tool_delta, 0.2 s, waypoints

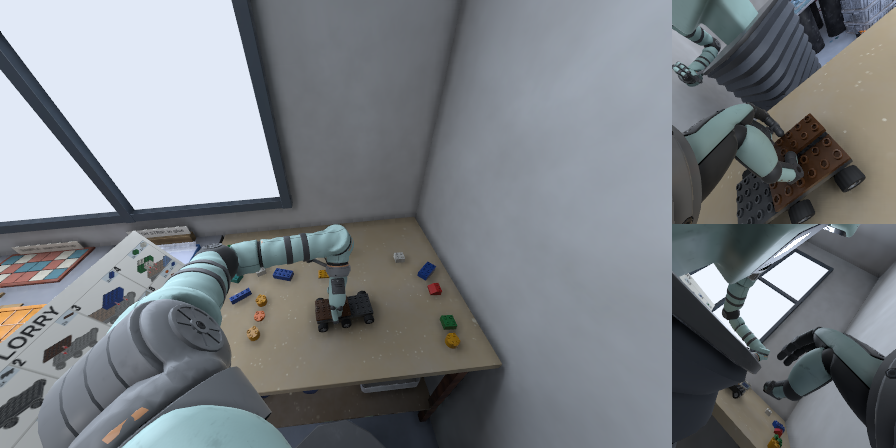R 183 467 -29, -44 50 74, -25 -87 43, 35, tips 13 16 104, 18 63 106, 4 64 105. L -38 579 330, -13 99 -2, -15 0 99, 16, tips 14 -19 90, 14 -59 91, 5 -38 54. Base. Head 40 35. Camera 623, -3 63 78, 100 5 0

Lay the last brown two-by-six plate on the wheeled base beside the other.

R500500500500500500499t500500500i500500500 L499501503500500500485t500497499i501504498m500501501 B500500500
